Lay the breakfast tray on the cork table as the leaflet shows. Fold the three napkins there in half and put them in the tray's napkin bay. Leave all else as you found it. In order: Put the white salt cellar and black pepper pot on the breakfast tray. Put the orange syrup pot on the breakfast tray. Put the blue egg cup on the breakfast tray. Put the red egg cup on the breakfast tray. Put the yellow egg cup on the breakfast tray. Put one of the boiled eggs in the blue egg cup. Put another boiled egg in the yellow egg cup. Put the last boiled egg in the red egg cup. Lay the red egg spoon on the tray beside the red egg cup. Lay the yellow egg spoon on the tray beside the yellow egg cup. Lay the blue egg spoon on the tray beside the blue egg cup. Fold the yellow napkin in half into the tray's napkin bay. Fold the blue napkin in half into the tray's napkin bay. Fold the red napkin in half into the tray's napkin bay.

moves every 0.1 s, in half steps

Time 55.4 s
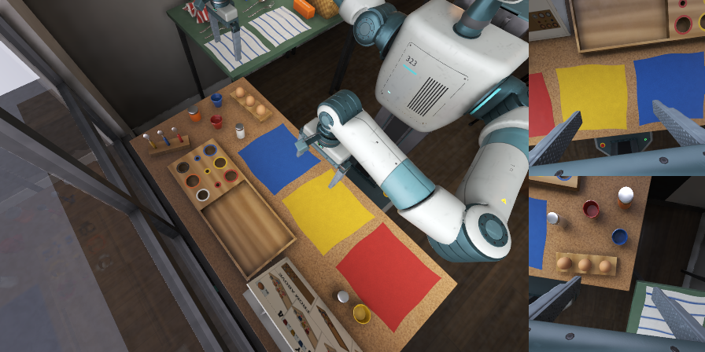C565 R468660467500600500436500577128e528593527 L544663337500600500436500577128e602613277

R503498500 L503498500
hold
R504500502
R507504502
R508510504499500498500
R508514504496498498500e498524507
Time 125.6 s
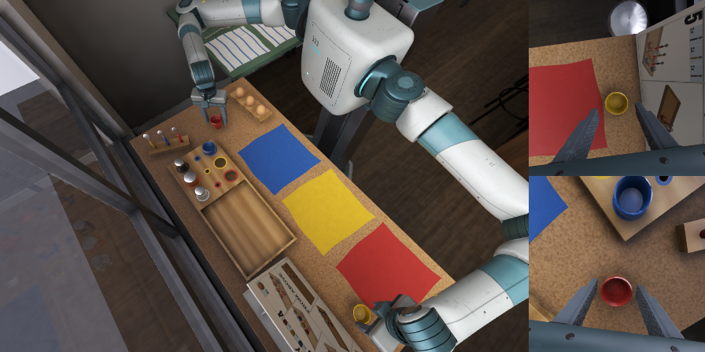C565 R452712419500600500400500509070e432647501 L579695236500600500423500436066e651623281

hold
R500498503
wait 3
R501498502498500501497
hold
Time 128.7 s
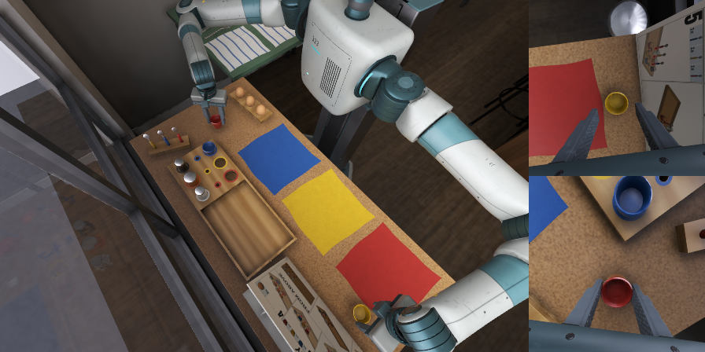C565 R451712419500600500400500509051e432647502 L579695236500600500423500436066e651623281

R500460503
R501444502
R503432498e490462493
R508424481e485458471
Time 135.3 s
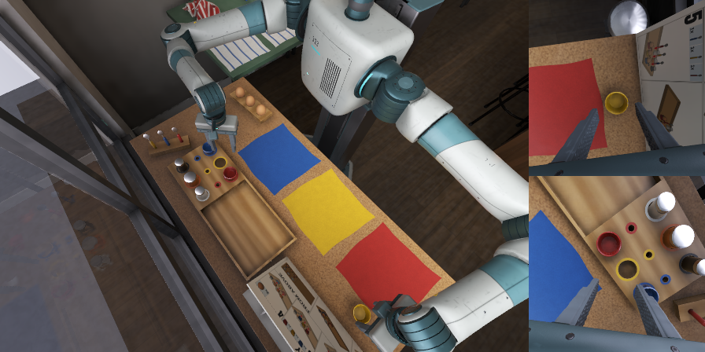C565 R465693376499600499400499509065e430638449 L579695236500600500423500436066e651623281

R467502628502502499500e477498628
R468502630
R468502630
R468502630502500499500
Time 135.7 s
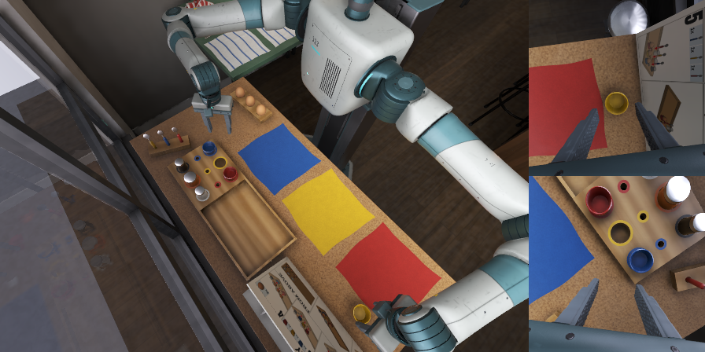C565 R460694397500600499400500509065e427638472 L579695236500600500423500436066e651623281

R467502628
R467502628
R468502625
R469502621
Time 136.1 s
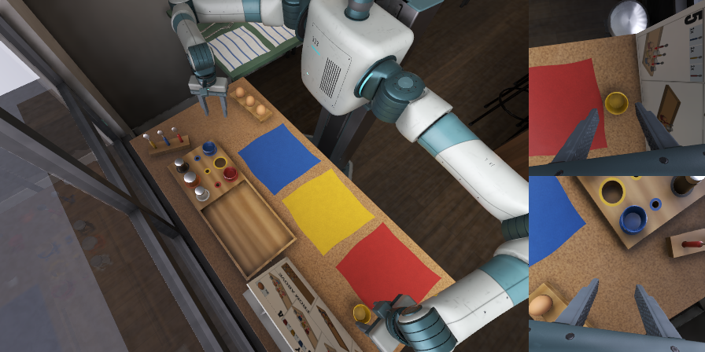C565 R454695418500600499400500509065e429637496 L579695236500600500423500436066e651623281

R472502612
R475500599
R480500583
R484500565
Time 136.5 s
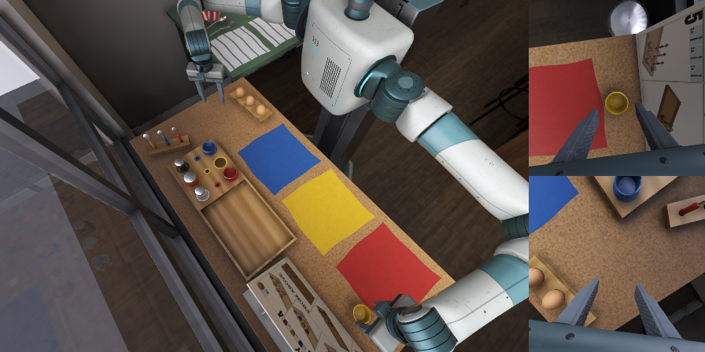C565 R450695434500600499400500509065e434636516 L579695236500600500423500436066e651623281

R488500547
R491500532
hold
hold
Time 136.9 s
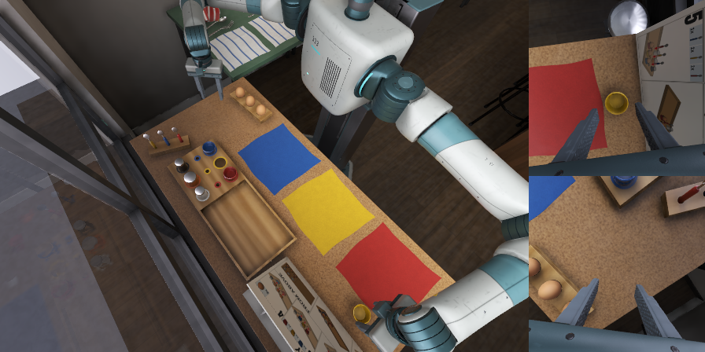C565 R449695438500600500400500509065e437635522 L579695236500600500423500436066e651623281

R501498504
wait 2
L500508503500500500504
L501520504
L501540504
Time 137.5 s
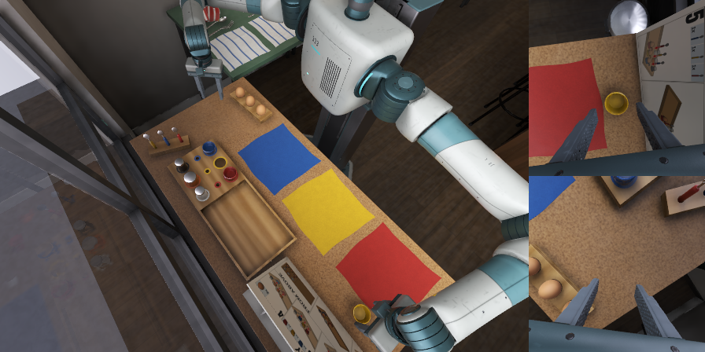C565 R449695439500600500400500509065e437635523 L579696236500600500423500436070e651623281

L502556503499500498500
L501566502
L501568502
L501558502
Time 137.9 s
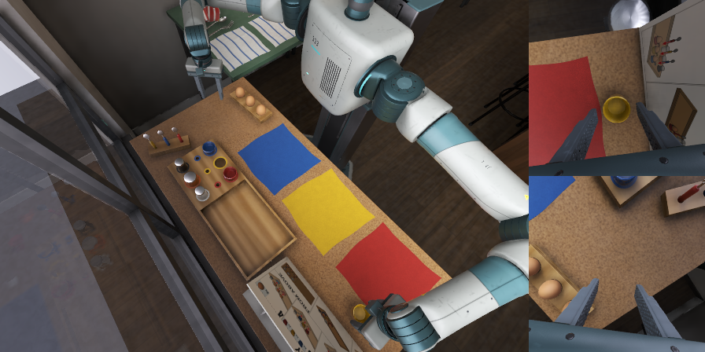C565 R449695439500600500400500509065e437635523 L579707236500600500423500436070e650624280

L502544503
hold
L501510504
hold
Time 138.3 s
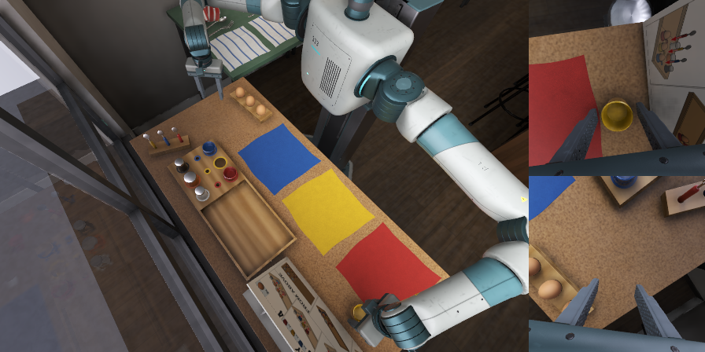C565 R449695439500600500400500509065e437635523 L579712236501600500423500436070e649625280

L500498503
hold
hold
L501496502500500500497
hold
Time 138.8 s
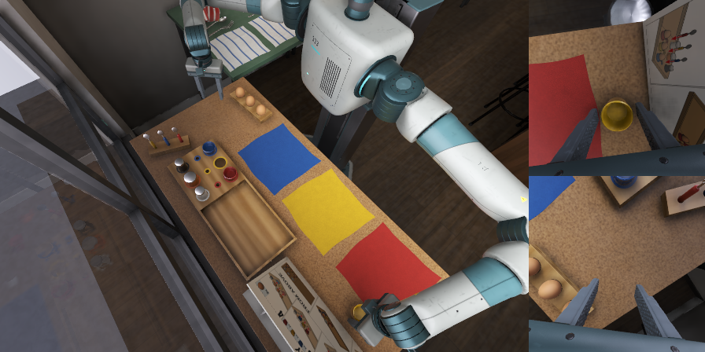C565 R449695439500600500400500509065e437635523 L579713236500600500423500436068e649625280

L501498502500500500497
hold
L500498503498500501497
hold
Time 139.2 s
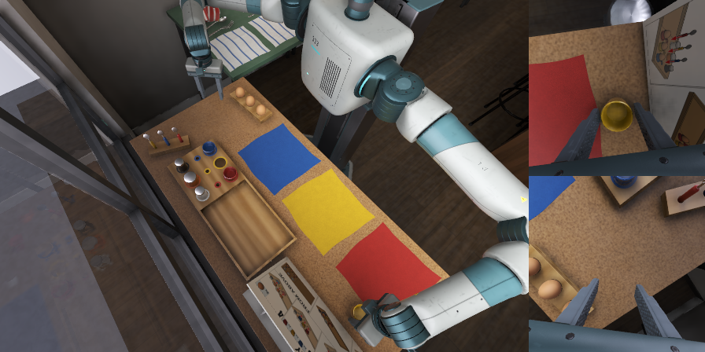C565 R449695439500600500400500509065e437635523 L579713236500600500423500436062e649625280

L501496502500500500497
L501496502
L501498502500500500497
L500498503
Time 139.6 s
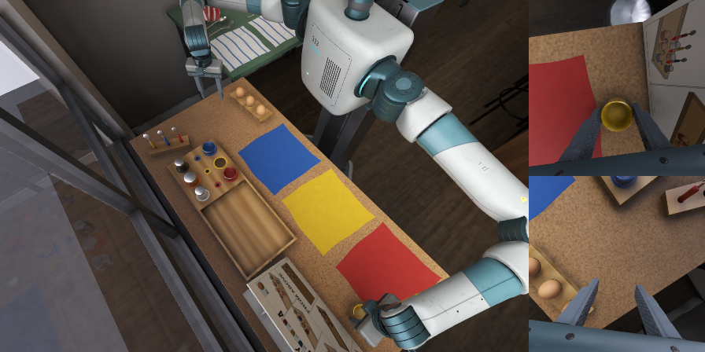C565 R449695439500600500400500509065e437635523 L579713236500600500423500436056e649625280

L500498503500500500497
hold
L501496502500500500497
hold
L501496502500500500497
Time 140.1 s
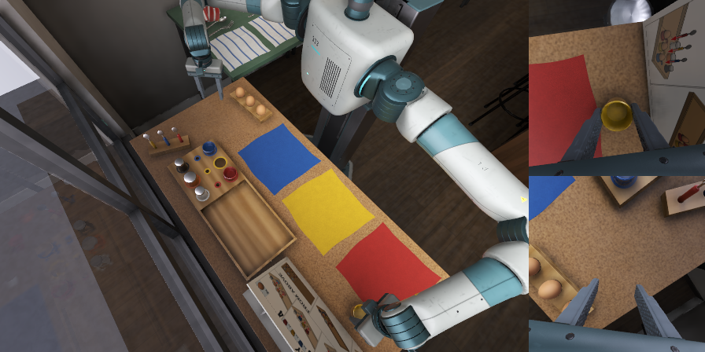C565 R449695439500600500400500509065e437635523 L579713236500600500423500436051e649625280

hold
L500498503500500500497
hold
L500498503498500501497
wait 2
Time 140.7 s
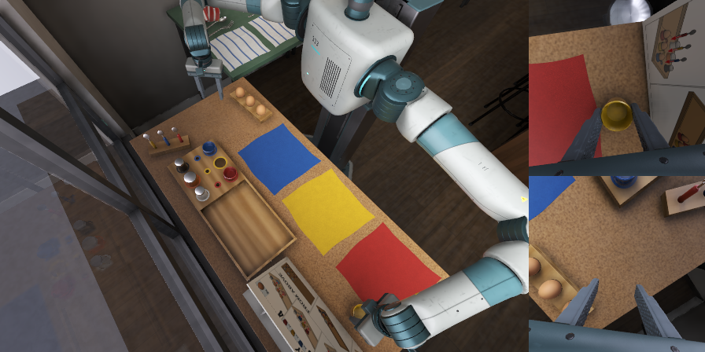C565 R449695439500600500400500509065e437635523 L579713236500600500423500436051e649625280

L501498502500500500500
L501496502
L501494502
L501488502
L501478502
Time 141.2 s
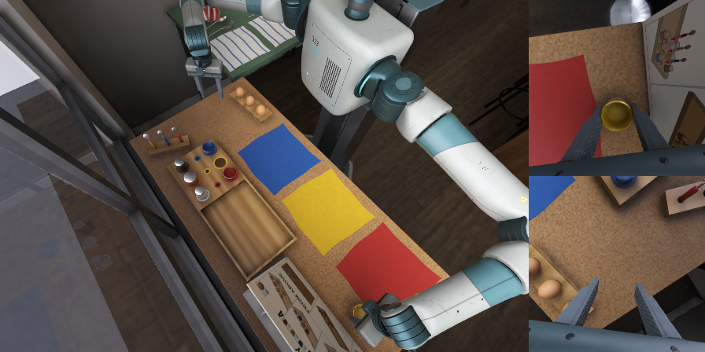C565 R449695439500600500400500509065e437635523 L579712236500600500423500436051e649625280

L501468504
L501456504
L498444504
L494434509
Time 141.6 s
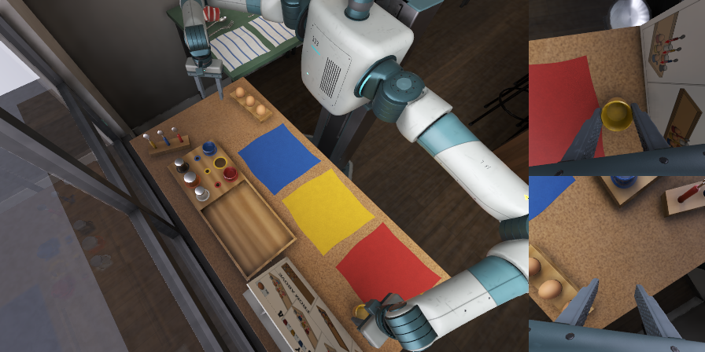C565 R449695439500600500400500509065e437635523 L579706236500600500423500436051e650624281

L485430519
L468438540
L449452559
L433470577
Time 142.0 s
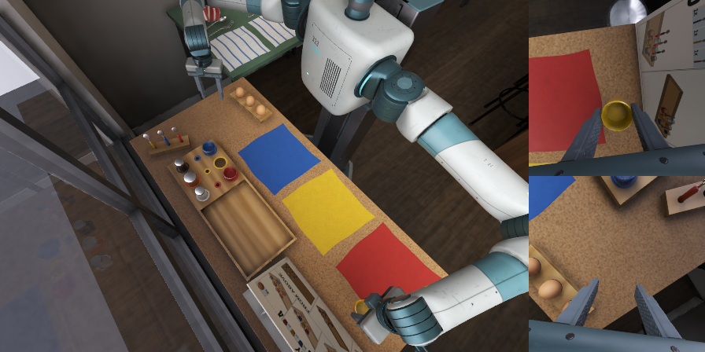C565 R449695439500600500400500509065e437635523 L574696241500600500423500436051e650623280

L421482588
L416490594
L414494598
Re498500497 L415494600e437502470
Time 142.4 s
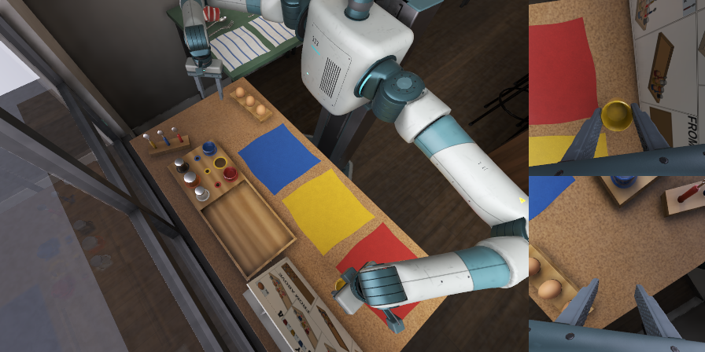C565 R449695439500600500400500509065e437635523 L561694256500600499423500436051e643624277

L414494601
L412492602
L411492604
L412494602
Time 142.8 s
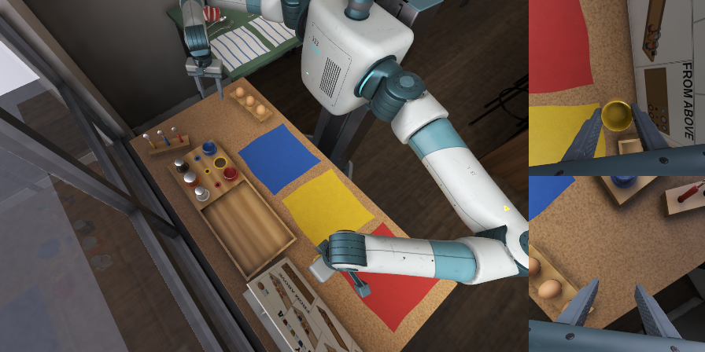C565 R449695439500600500400500509065e437635523 L546693272500600499423500436051e631624272

L412494600
L412494600
L412494600e382500477
L412492600e378498482
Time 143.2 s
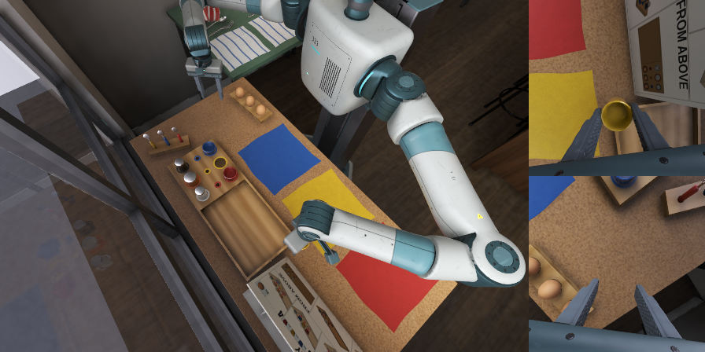C565 R449695439500600500400500509065e437635523 L533693287500600499423500436051e613625267

L414492601e375500488
L414492601e370502494
L414494598e363498502
Re499496498 L414494598
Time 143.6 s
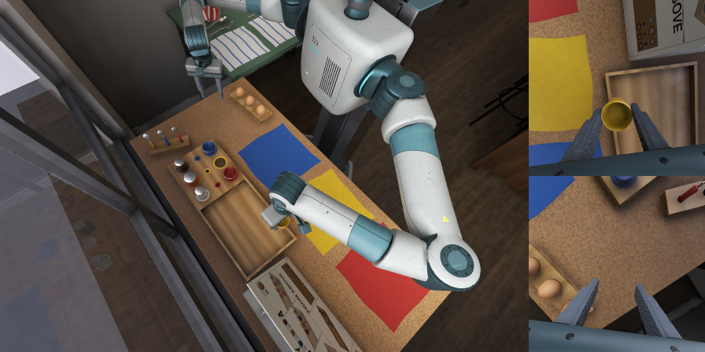C565 R449695439500600500400500509065e437635523 L516692305500600499423500436051e591625266

L414494598
L412492600
L412494600
L412494600
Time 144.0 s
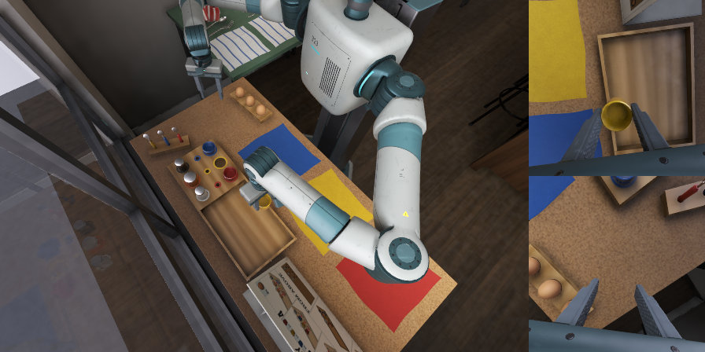C565 R449695439500600500400500509065e437634523 L502691322501600499423500436051e568624269

L414494598
L415494600
L417494599
L415494600
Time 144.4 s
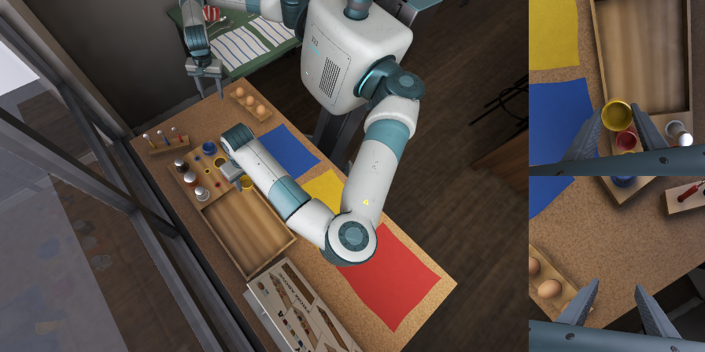C565 R449695439500600500400500509065e437634523 L487691338501600500423500436051e546625278

L414494598e387494569
L416494597
L416494594
L421494591
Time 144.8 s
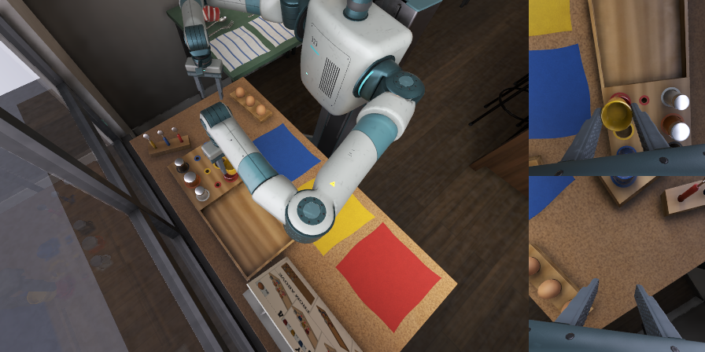C565 R449695439500600500400500509065e437634523 L472690354501600500423500436051e527624290

L428498583
L441514568
L454532552
L473546533
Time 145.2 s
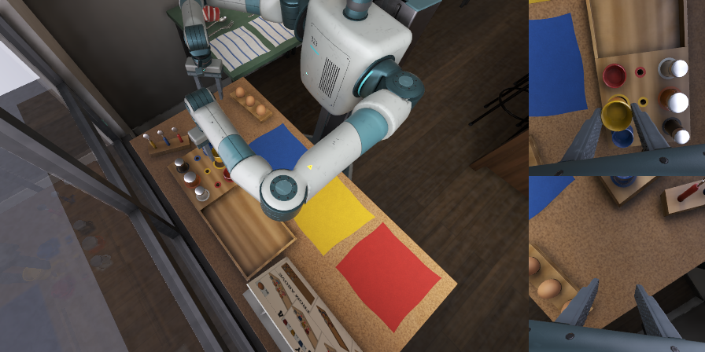C565 R449695439500600500400500509065e437634523 L461692367501600499423500436051e515625302

L488552517
L498548507
L501540502
L502528499
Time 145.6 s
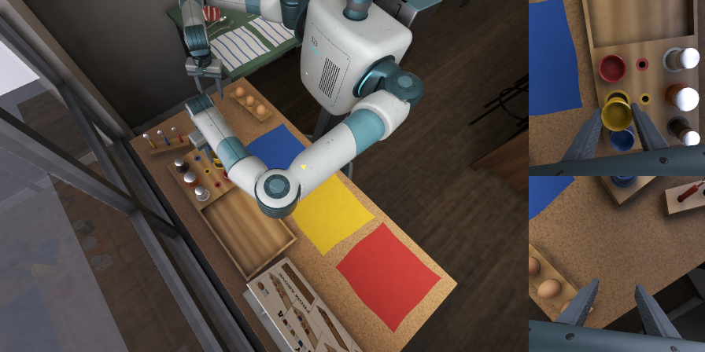C565 R449695439500600500400500509065e437634523 L459700369500600500423500436051e513630304

L503518500
L502508499
hold
hold
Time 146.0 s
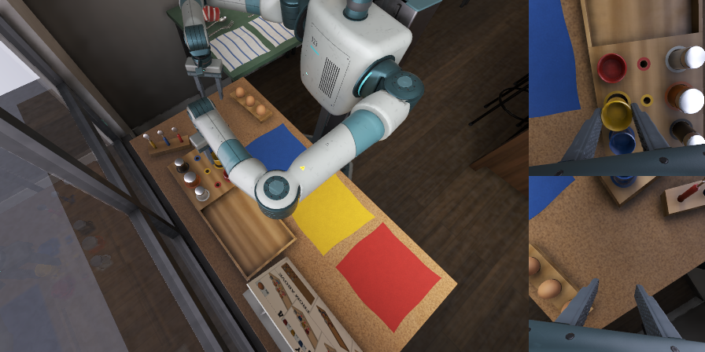C565 R449695439500600500400500509065e437634523 L459703369500600500423500436051e514632304

hold
hold
hold
L505498496
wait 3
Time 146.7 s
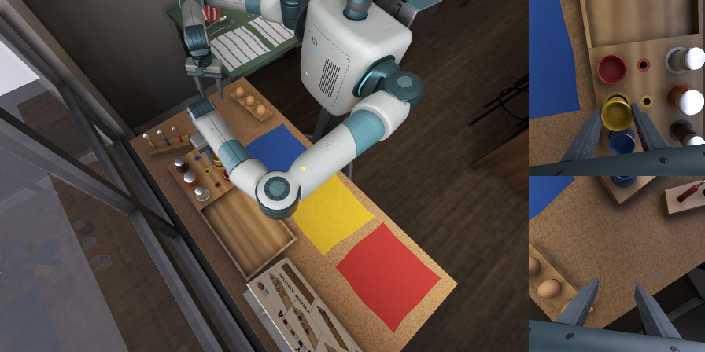C565 R449695439500600500400500509065e437634523 L459703369500600500423500436051e514632304

hold
L503500500
L502502499
L502506499
L502506499
L503508500
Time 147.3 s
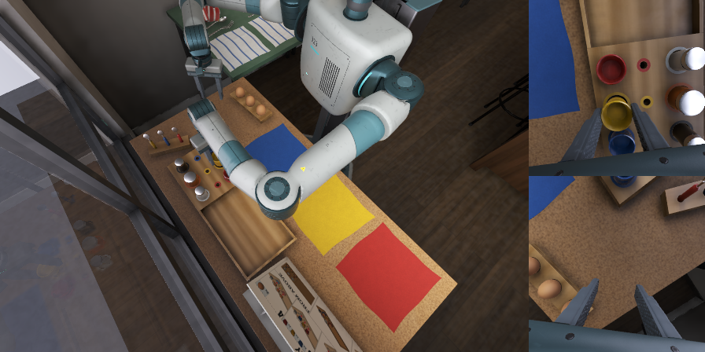C565 R449695439500600500400500509065e437634523 L459704369500600500423500436051e514633304

L503508500
L503512500
L503514500
L503516500
